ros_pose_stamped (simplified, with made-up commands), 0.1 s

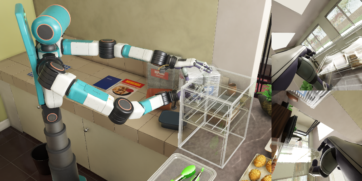R 764 -289 189, 52 -85 0, 74 45 50, 15, tips 17 24 104, 17 72 105, 7 36 87, -9 31 78, -18 32 70. L 714 -309 314, 52 -42 -75, -62 42 -66, 93, tips 15 10 122, 21 -108 117, 3 -113 121, -13 -111 117, -28 -102 98. Camera 30 -1411 983, 27 82 -50, 94 -33 -3
right_pose: {position: {x: 0.7638, y: -0.2887, z: 0.1891}, orientation: {x: 0.493, y: 0.506, z: -0.174, w: 0.686}}
right_gripper: {position: 0.0150}
right_thumb: {thumb_x: 0.0170, thumb_y: 0.0241, thumb_z: 0.1040}
right_index: {index_x: 0.0175, index_y: 0.0718, index_z: 0.1050}
right_middle: {middle_x: 0.0065, middle_y: 0.0363, middle_z: 0.0870}
right_ring: {ring_x: -0.0086, ring_y: 0.0313, ring_z: 0.0782}
right_little: {little_x: -0.0182, little_y: 0.0320, little_z: 0.0702}
left_pose: {position: {x: 0.7145, y: -0.3087, z: 0.3137}, orientation: {x: -0.429, y: 0.831, z: -0.324, w: 0.144}}
left_gripper: {position: 0.0931}
left_thumb: {thumb_x: 0.0150, thumb_y: 0.0098, thumb_z: 0.1220}
left_index: {index_x: 0.0212, index_y: -0.1082, index_z: 0.1171}
left_middle: {middle_x: 0.0033, middle_y: -0.1126, middle_z: 0.1206}
left_ring: {ring_x: -0.0128, ring_y: -0.1107, ring_z: 0.1174}
left_little: {little_x: -0.0284, little_y: -0.1015, little_z: 0.0984}

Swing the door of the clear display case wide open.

right_pose: {position: {x: 0.7687, y: -0.2924, z: 0.1837}, orientation: {x: 0.494, y: 0.507, z: -0.174, w: 0.684}}
right_gripper: {position: 0.0147}
right_thumb: {thumb_x: 0.0171, thumb_y: 0.0238, thumb_z: 0.1040}
right_index: {index_x: 0.0173, index_y: 0.0725, index_z: 0.1051}
right_middle: {middle_x: 0.0065, middle_y: 0.0365, middle_z: 0.0863}
right_ring: {ring_x: -0.0088, ring_y: 0.0308, ring_z: 0.0768}
right_little: {little_x: -0.0179, little_y: 0.0320, little_z: 0.0705}
left_pose: {position: {x: 0.7153, y: -0.3091, z: 0.2793}, orientation: {x: -0.430, y: 0.848, z: -0.277, w: 0.139}}
left_gripper: {position: 0.0887}
left_thumb: {thumb_x: 0.0150, thumb_y: 0.0097, thumb_z: 0.1220}
left_index: {index_x: 0.0212, index_y: -0.0832, index_z: 0.1241}
left_middle: {middle_x: 0.0063, middle_y: -0.0745, middle_z: 0.1243}
left_ring: {ring_x: -0.0117, ring_y: -0.0886, ring_z: 0.1230}
